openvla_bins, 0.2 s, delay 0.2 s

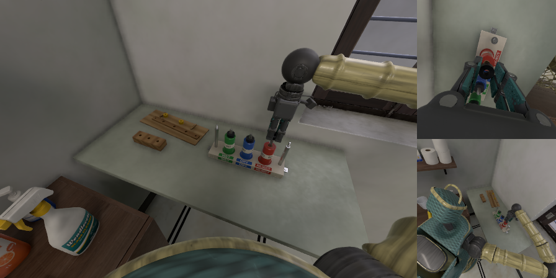R 239 -22 586, 1 72 69, -37 64 -67, 29. Base. Head -13 44. Camera 1464, 0 -72 -69

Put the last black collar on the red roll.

127 138 138 128 128 128 58 128 128 128 128 128
